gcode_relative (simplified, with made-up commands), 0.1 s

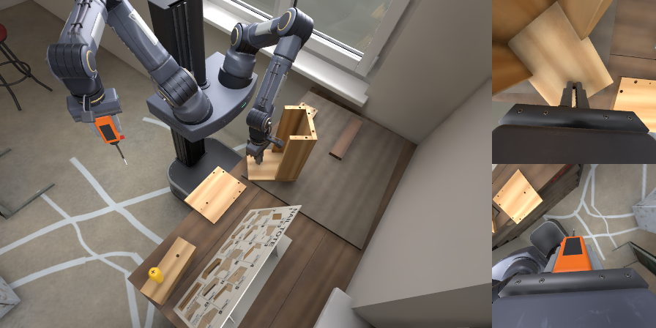R 99 -500 356, 0 0 -100, -50 -86 0, 42. L 398 -121 56, 17 -1 -98, 2 -100 1, 6. Base. Camera 653 -681 970, -26 47 -84, 79 60 9

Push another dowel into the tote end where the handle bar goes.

T1 G91 G1 X0.3 Y-0.1 Z-0.1 A0.0 B0.0 C0.0 S32.1
T2 G91 G1 X0.0 Y0.0 Z0.0 A0.0 B0.0 C0.0 S18.1
